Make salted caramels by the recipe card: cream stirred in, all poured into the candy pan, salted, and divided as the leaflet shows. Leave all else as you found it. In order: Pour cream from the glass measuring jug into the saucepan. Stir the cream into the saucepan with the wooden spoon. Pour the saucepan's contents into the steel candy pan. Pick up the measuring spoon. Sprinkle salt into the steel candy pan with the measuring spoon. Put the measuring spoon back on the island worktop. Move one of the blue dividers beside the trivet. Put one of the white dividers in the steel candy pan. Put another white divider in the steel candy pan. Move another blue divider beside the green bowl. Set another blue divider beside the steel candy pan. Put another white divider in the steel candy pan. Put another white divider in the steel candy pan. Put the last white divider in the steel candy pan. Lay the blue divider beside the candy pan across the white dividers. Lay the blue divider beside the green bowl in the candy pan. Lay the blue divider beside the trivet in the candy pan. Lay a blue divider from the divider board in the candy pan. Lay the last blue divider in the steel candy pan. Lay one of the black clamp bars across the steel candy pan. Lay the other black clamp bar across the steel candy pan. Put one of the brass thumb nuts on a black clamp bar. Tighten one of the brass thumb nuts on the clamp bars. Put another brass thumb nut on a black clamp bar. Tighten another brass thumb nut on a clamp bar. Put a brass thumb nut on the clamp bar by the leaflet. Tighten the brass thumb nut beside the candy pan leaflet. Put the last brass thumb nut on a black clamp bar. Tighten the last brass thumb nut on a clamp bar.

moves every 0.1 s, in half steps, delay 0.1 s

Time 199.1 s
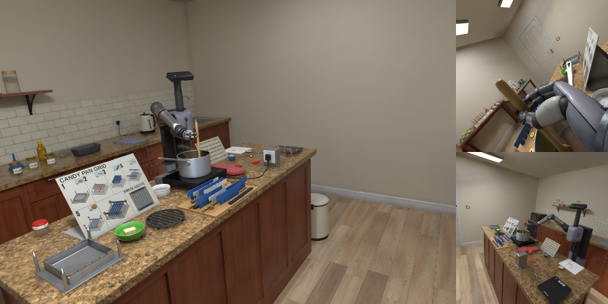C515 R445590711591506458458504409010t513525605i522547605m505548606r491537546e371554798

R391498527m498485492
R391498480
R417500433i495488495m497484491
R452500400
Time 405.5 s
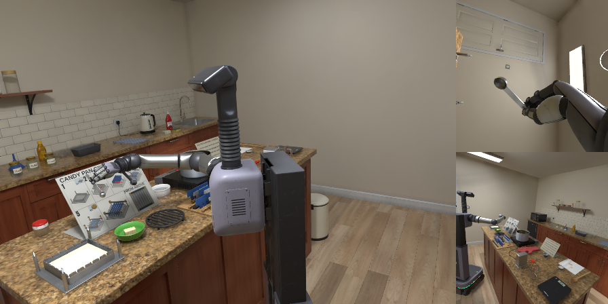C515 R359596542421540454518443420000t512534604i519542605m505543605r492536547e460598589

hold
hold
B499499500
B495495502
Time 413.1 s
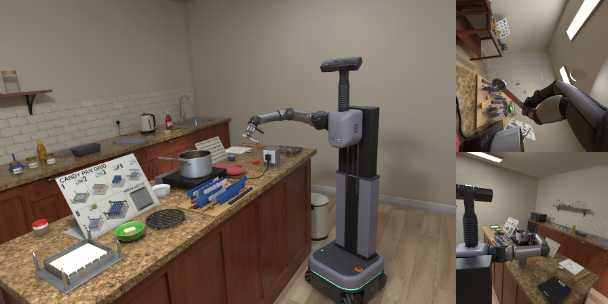C515 R525607742451569447513445417000t512534604i520541605m506543606r492536547e608585815

R504538615522532466500
R504542615522532466500
R502546615520532466500
R502552615520530466500
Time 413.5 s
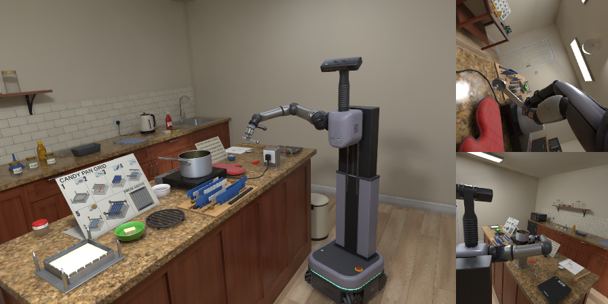C515 R526615764458584465485456411000t512534604i520541605m506543606r492536547e616577818

R502554613520530468500
R502556613520530468500
R502556611520532468500e487484491
R502556611520532468500e479490488
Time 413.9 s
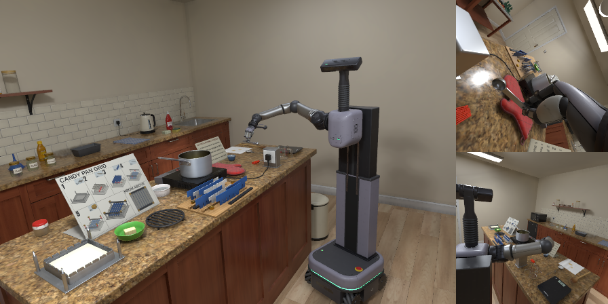C515 R526625786472594483461472412000t512534604i520541605m506543606r492536547e618574818

R500554611520530468500e471498485
R500556611520530468500
R500556613520530468500
R501554609520530468500
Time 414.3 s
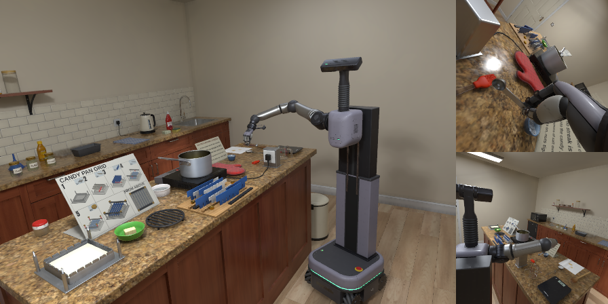C515 R527635807490599498441492420000t512534604i520541605m506543606r492536547e613573816

R500548599517528472500
R503536569514520479500
R502520536
R503506512504504496500
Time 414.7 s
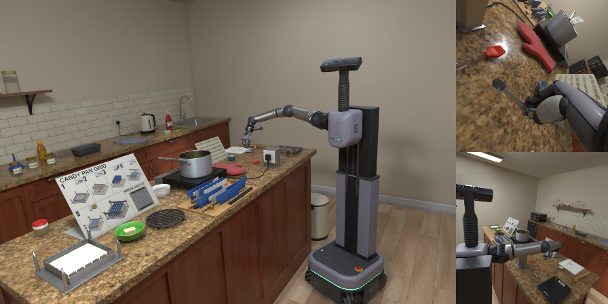C515 R527645825508599508428511431000t512534604i520541605m506543606r492536547e606581813

hold
R502498498
Rt508531482
hold
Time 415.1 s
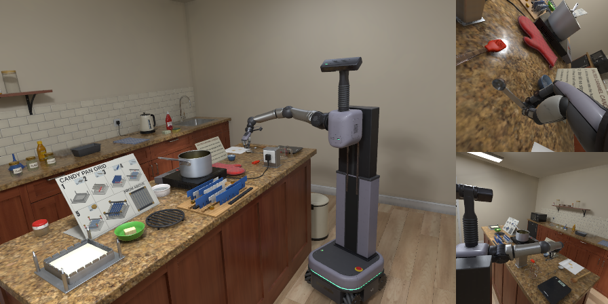C515 R528645827510599509427514433000t512534604i520541605m506543606r492536547e605582813

hold
hold
hold
R500496496
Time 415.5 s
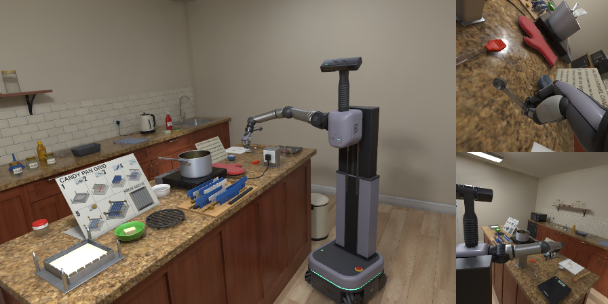C515 R528646827510599509427514433000t512534604i520541605m506543606r492536547e605582813

hold
hold
hold
R496520496
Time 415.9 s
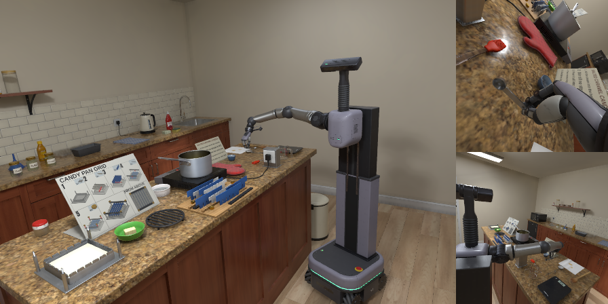C515 R527645827510599509427514433000t512534604i520541605m506543606r492536547e605582813

R488544495
R483560494500500498500
R482560496
R488540495
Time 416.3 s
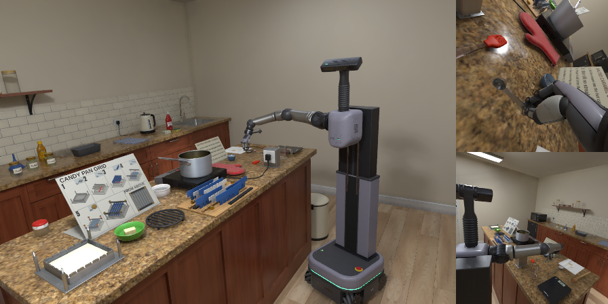C515 R526652827510599509428514433000t512534604i520541605m506543606r492536547e602588811

hold
hold
R504498498
hold
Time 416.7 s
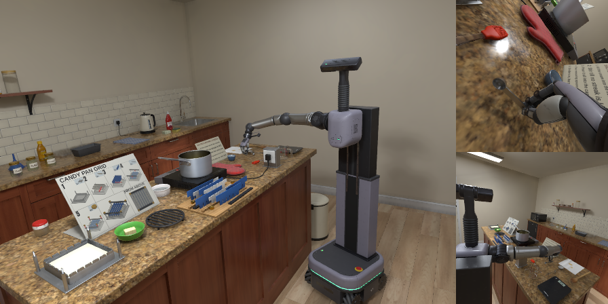C515 R524657826511599509427514433000t512534604i520541605m506543606r492536547e600594810

hold
hold
R502502496
R502506496
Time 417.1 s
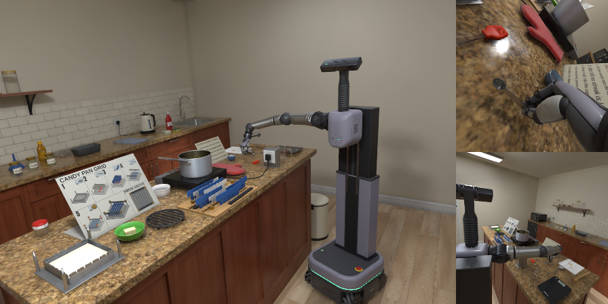C515 R524657826511599509427514433000t512534604i520541605m506543606r492536547e600594810

R502510496
R502510498
R502510498
R502510498
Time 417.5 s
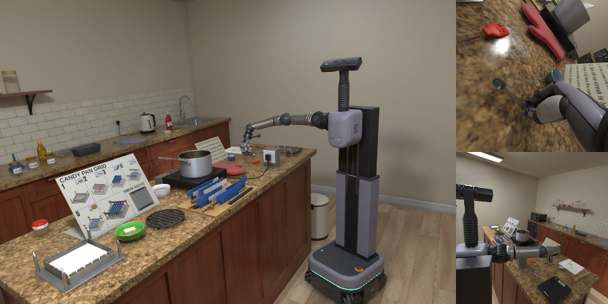C515 R524659826511599509427514433000t512534604i520541605m506543606r492536547e600594809

R502510498
R502510498
hold
R502498498
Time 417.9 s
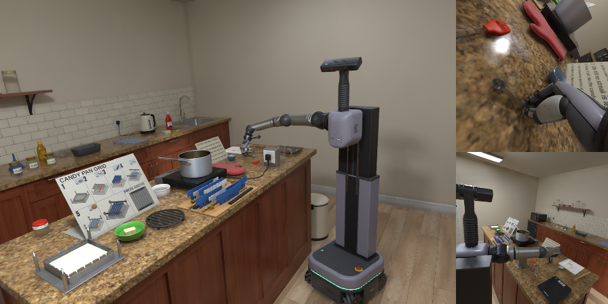C515 R524661826511599509427514433000t512534604i520541605m506543605r492536547e599596809

R502498496
hold
hold
hold
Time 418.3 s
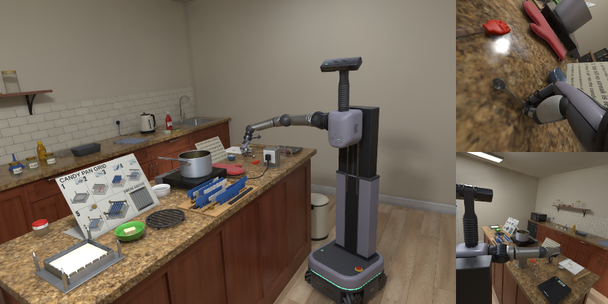C515 R524661826511599509427514433000t513534604i520541605m506543605r492536547e599596809

R502498498
Rt506530483m498485490
Rt503516494i497491496m499492496
Rt500499500i500501500m501500500
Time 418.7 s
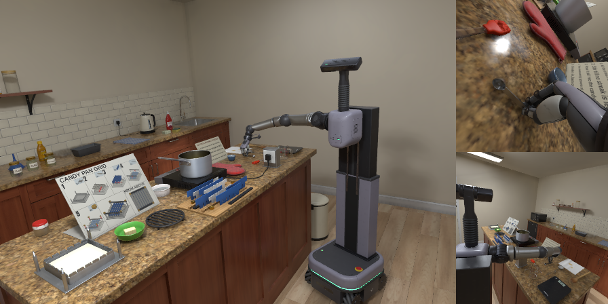C515 R524661826511599509427514433000t512534604i520541605m506543605r492536547e599596809

Rt500498500i500502500m500502500
Rt500498500i500503500m500503500
Rt500498500i500504500m500504500
Rt500492500i501511500m500510500r500499502
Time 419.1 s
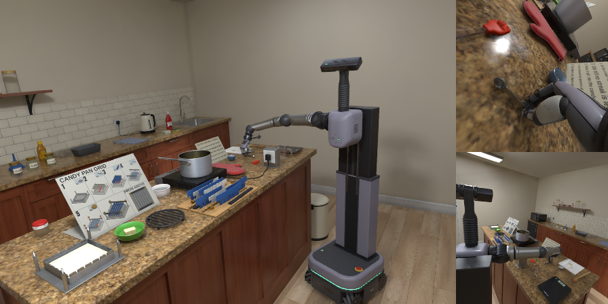C515 R524661827511599509427514433001t512531604i520544605m506545605r492536547e599596809

Rt501491500i501512500m500512500r500499504
Rt501495500i501514500m500512500r500498505
R502500496t500498500i499511500m499508500r500499505
Ri499508500m499505500r500500504
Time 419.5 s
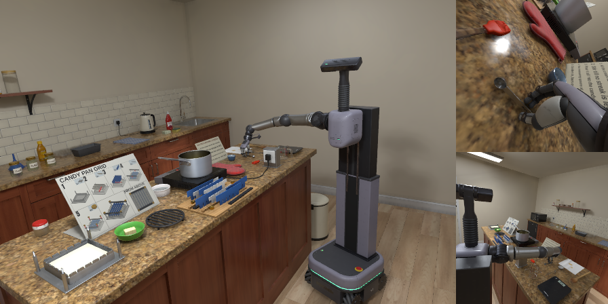C515 R524660827511599509427514433019t513523604i520554605m506555605r492534551e599596809

Rm499503500
hold
R498498498i500502501m500500501r500500501
R496494496i500501501m500499501
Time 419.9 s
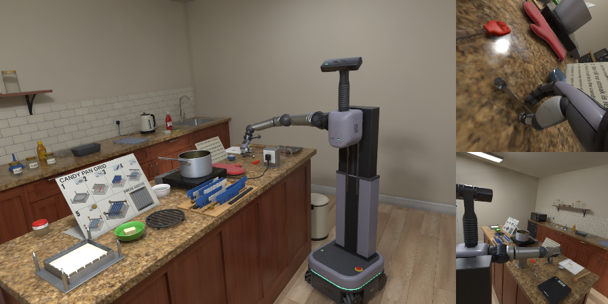C515 R524660826511599509427514433024t512523604i519559604m505560604r492534555e599596809

R495492493i500500501m500498501
R493494489i501498501m500497500
R491496487i501496500
R491496487i500496500
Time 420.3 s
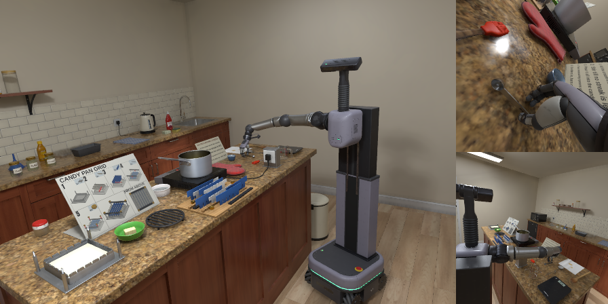C515 R523660826511599509428514433024t512523604i520560605m505558605r492534555e599596808

R491496487m500499500
R492496485
R494492485
R495482487
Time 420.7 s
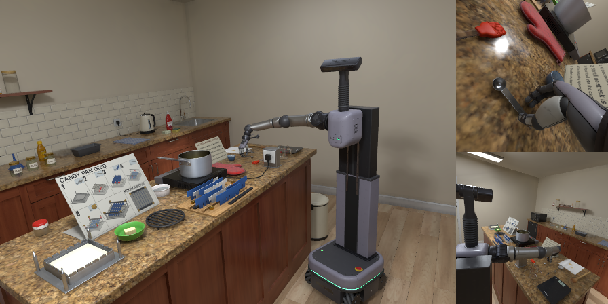C515 R521659824511599509427514433021t512523604i520556605m505556605r492534556e597598807

R497466492
R500450496
R502444498
R502444496
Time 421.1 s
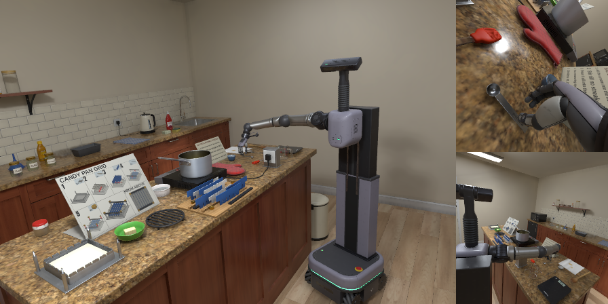C515 R520655822511599510427514433021t512523604i520556605m505556605r492534556e598596808

R502454498
R502468496
R502482498
hold
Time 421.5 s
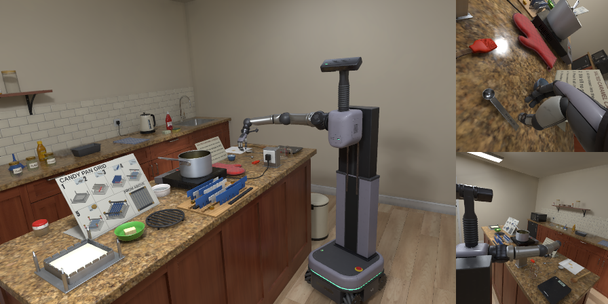C515 R520646822511599509427514433021t512523604i520556605m505556605r492534556e599593809

hold
hold
hold
R498472482t500503500i500497500m500497500
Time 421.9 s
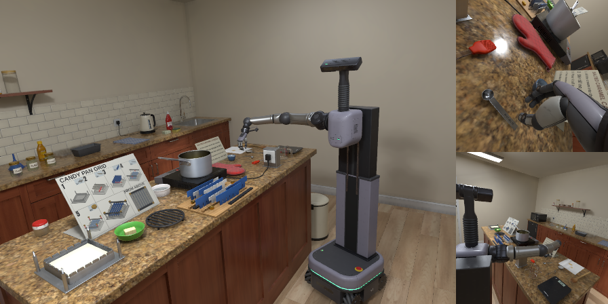C515 R520645822511599509427514433021t512523604i520556605m505556605r492534556e599592809

R493446467t501508498i500496499m500496499r500500499
R491426457t500503500i500497500m500497500r500499500
R492426459t501508498i500495499m500496499r500500499
R495448471t500498501i500500501m501500500r500500501
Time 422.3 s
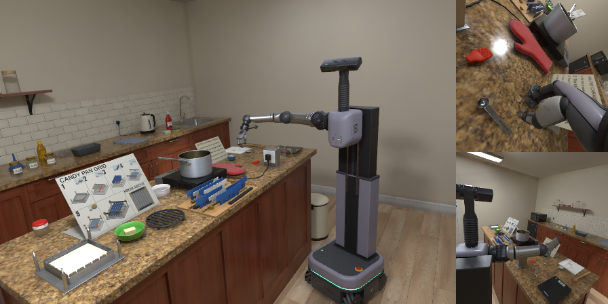C515 R519638818511599510428514433012t513528604i520553605m505553605r492534555e600591810

Ri500501500
hold
R502498498
R502498498
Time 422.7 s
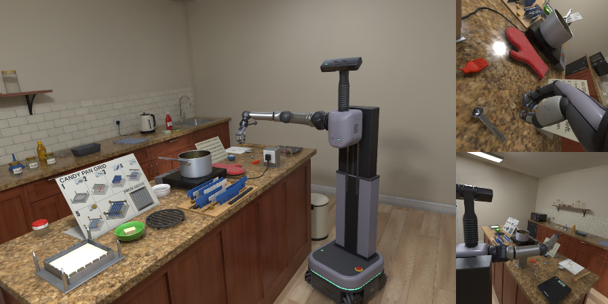C515 R518632815511599510427514433013t513527604i520552605m506552605r492534556e599590809

hold
R501500492
R496506477498500500500
R491512457496502498500
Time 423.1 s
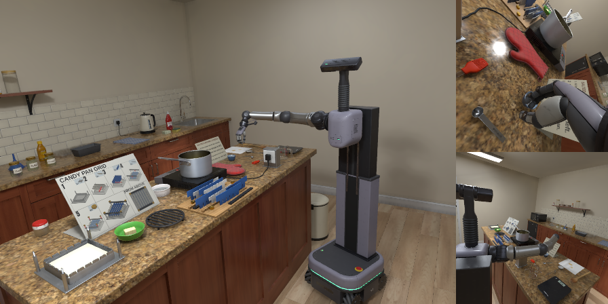C515 R518632814511599509427514433014t513526605i520553605m506553605r492534556e599590809

R485516430494502495500
R478520403493502493500
R475518375491500493500
R474514348489500493500
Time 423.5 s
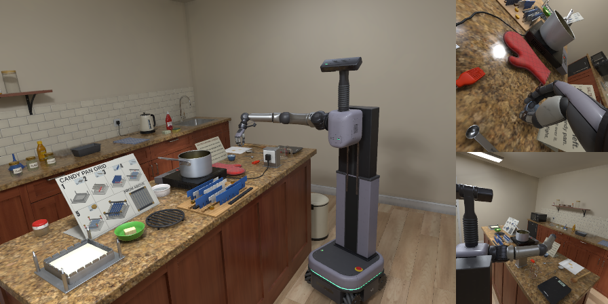C515 R515635804513599506427514433014t513526605i520553605m506553605r492534556e598592808

R476504325488498495500e464514464
R483492301490498495500e460498458
R493476286490496497500e459486453
R508462278492494501500
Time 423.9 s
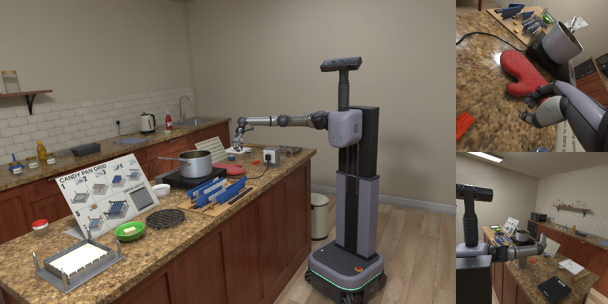C515 R511636774518598500428513432014t513526605i520553605m506553605r492534556e591595801

R522448277494494503500
R539438283495494506500
R554432297497496508500
R566432318499496510500e479422450
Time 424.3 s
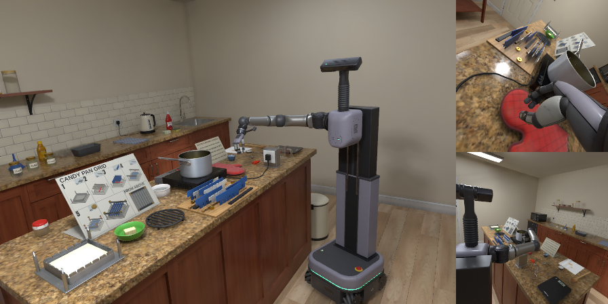C515 R513628734517599497431510429014t513526605i520553605m506553605r492534556e584593791

R573434343501498512500e487404454
R579436366501500514500e494400459
R580442390502502514500e500416464
R569458419503502512500e505434470
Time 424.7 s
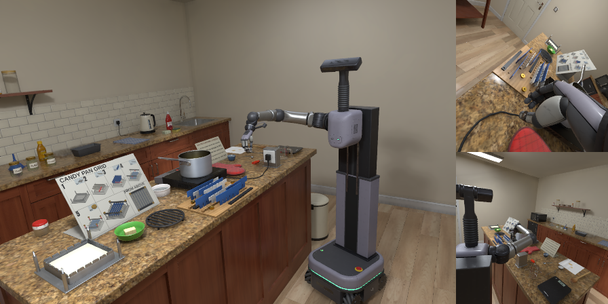C515 R525617704510599498431505427014t513526605i520553605m506553605r492534556e580579782

R559468440503504510500e509442477
R549476457503504508500e510448479
R539480470501504506500e511458487
R528486481501502506500e509470493
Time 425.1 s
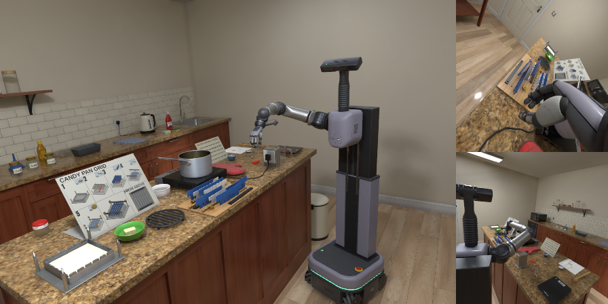C515 R536610691503600499430502429014t513526605i520553605m506553605r492534556e582568777

R517492490e506482497
R509496495
hold
hold
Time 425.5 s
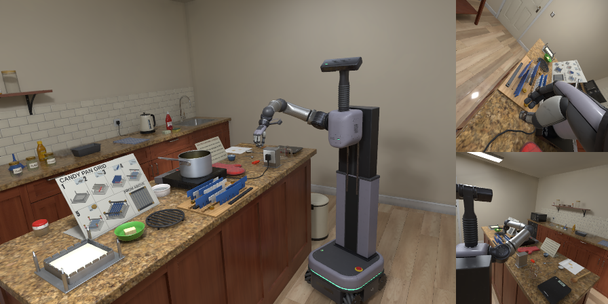C515 R539609689500600500429500430014t513526605i520553605m506553605r492534556e583564776

hold
hold
hold
R504500502
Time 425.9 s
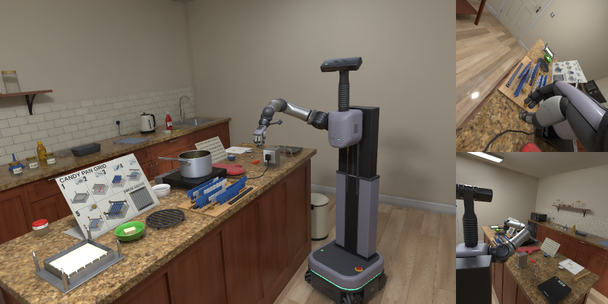C515 R539609689500600500429500430014t513526605i520553605m506553605r492534556e583564776

hold
hold
hold
hold
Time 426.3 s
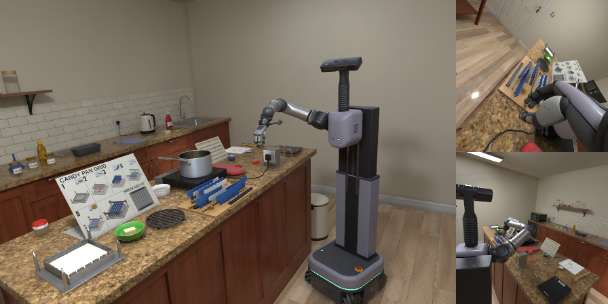C515 R539609689500600500429500430014t513526605i520553605m506553605r492534556e583564776

B503502498
B510508492
B520516483
B531523474
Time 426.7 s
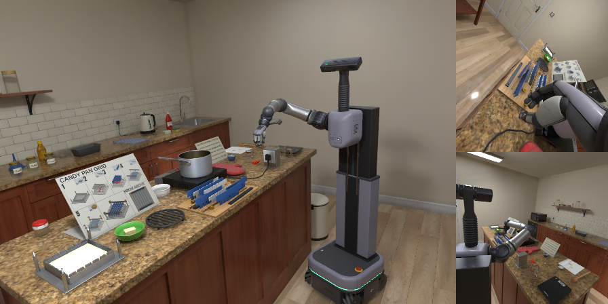C515 R539609690500600500428500430014t513526605i520553605m506553605r492534556e583564775

B540530468
B546534463
B549536460
B550536460
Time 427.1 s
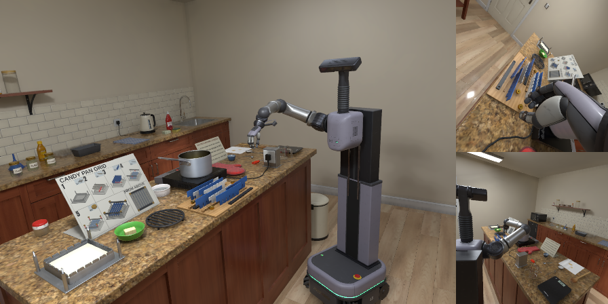C515 R528609683500600500422500437014t513526605i520553605m506553605r492534556e580564765

B548535461
B543532465
B536527471
B527520478
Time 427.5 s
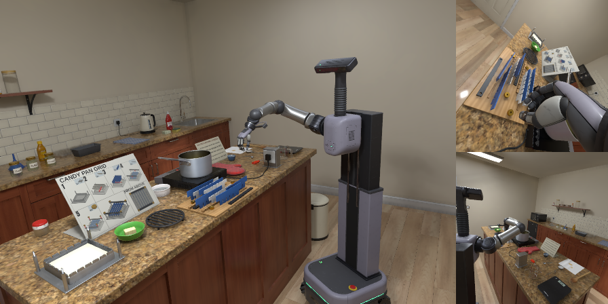C515 R514609677500600500415500447014t513526605i520553605m506553605r492534556e576564753

B516512487
B506506494
B505507494
B512516487
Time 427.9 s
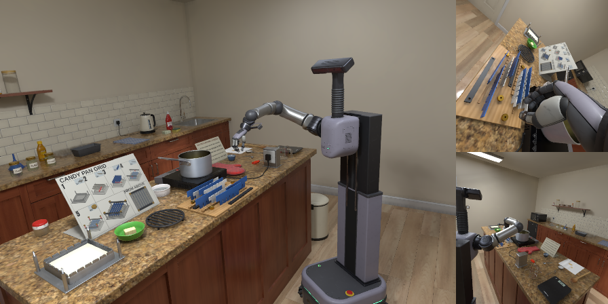C515 R508609675500600500413500451014t513526605i520553605m506553605r492534556e574564748

B522527478
B529537471
B535543466
B538547462
